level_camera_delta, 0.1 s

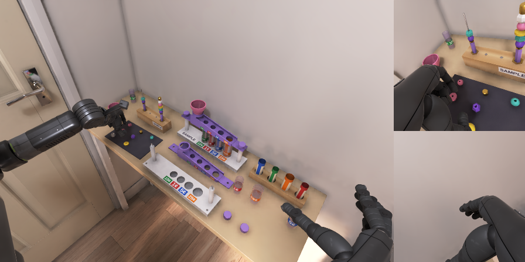R 211 322 184, -4 29 96, 96 -24 11, 96, tips 15 -12 123, 21 106 124, 4 106 125, -13 107 122, -28 104 102. L -271 598 649, 28 95 11, 22 5 -97, 23, tips 16 -21 106, 16 -73 108, 7 -43 75, -10 -40 66, -21 -39 59. Base. Camera 659, 1 68 73, 100 -2 0

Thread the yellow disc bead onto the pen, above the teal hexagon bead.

R500500500500500500500 L499523471495506516499t500502500i500501499m500500499r500500499l500500500 B500500500
